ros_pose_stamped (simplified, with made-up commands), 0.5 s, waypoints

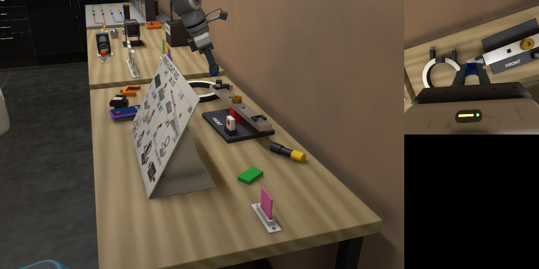R 794 92 855, 34 -12 -93, -43 -90 -4, 27. Base. Camera 150 -961 1220, 44 78 -44, 87 -50 -2
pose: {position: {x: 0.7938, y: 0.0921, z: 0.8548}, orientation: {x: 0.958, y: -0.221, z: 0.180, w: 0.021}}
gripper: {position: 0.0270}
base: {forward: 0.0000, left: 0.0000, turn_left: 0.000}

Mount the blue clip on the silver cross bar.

pose: {position: {x: 0.8010, y: 0.0926, z: 0.8328}, orientation: {x: 0.976, y: -0.085, z: 0.202, w: 0.018}}
gripper: {position: 0.0199}
base: {forward: 0.0004, left: 0.0000, turn_left: 0.000}
